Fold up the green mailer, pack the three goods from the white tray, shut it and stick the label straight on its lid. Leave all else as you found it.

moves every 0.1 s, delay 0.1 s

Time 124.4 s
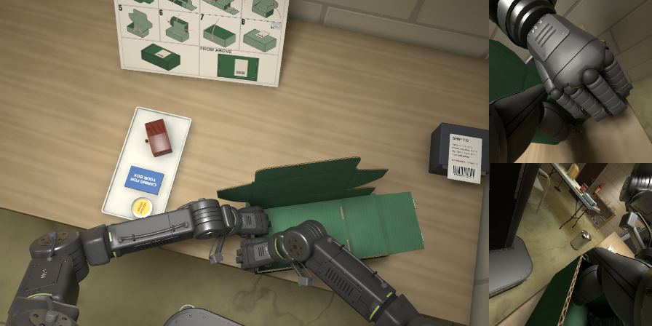C572 R505800290500600500401500488021t512522604i517556605m503556605r490557602l477558592e574733244 L504802309501600503401501486016t513476605i517447605m503447605r489447602l477445592e410748286

R500501502t500502500i500498500m500497500r500498500l500497500 L497511499t500496499i500501500
R500502502t501504500m500499500r500496500 L497507499
R500503502t502515496i500493498m500496498 L497502500
Rt500501500i501500500m500499500 L497499500
Rt500507498i500496499m500497499r500495500l500495500 L497499500t500499500i500504500m500505500r500506500l500504500
R499502500t501514495i500491498m500495499 Lt500501500
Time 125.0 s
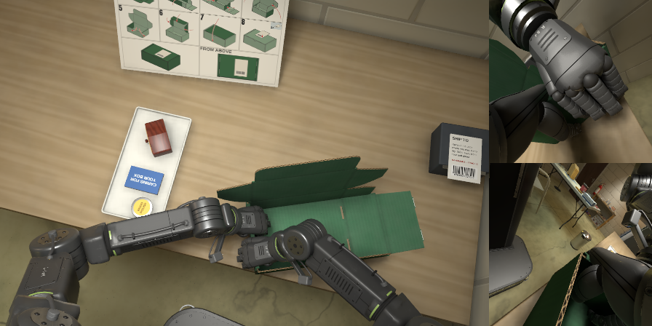C572 R505800291500600500401500488011t513530603i518552605m503553605r490553602l477555592e574733244 L503801309499600502401500486014t512474604i517447605m503447605r489447602l477445592e409748286

Rt504527486i499484494m500491497r500496500l500495500 Li500505500m500505500r500506500l500504500
R499502499t504526486i499486494r500496498 Li500505500m500505500r500506500l500505500
Rt504526486i499485494m501492497r500495498 Li500505500m500505500r500506500l500505500
Rl501498499 Li500505500m500505500l500505500
Lt500497499i500502499m500501499r501503499l500506500
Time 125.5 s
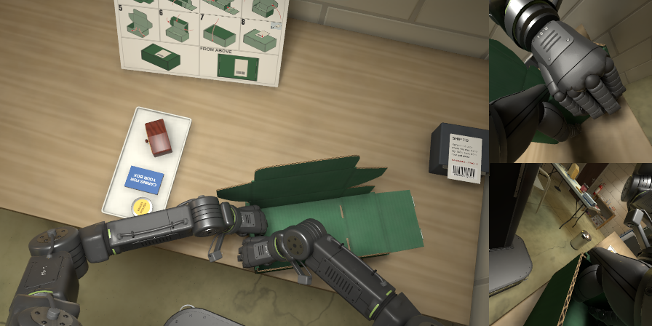C572 R505800291500600501401500488004t513533602i517549604m503550604r489550602l476551592e574733244 L503801309500600501401500486008t512475604i518454606m503454606r489455603l477452592e409748286

Ri500485493 Lt502485496i500507497m500504498r501505498
Lt503474489i499513493m500507495r501506497
Lt504468484i499517491m501509494r501507497l501502499
L499501499499500500500m501509495l501503499
Lt504469484i499517491m501510495
